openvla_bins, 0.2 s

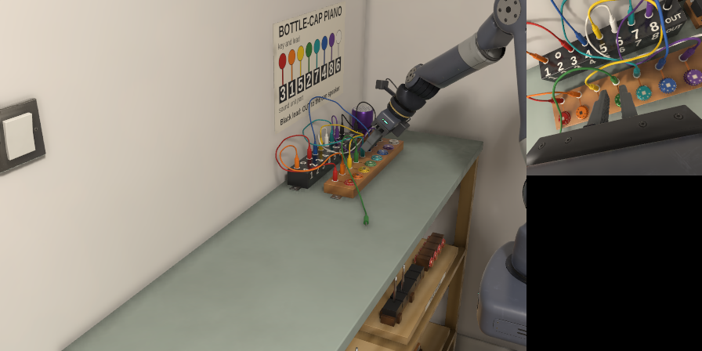R 277 -80 1599, -48 65 59, 55 -30 78, 20. Base. Camera 1467, -2 -92 -40

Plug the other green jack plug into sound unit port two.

136 116 117 107 145 125 46 128 128 128
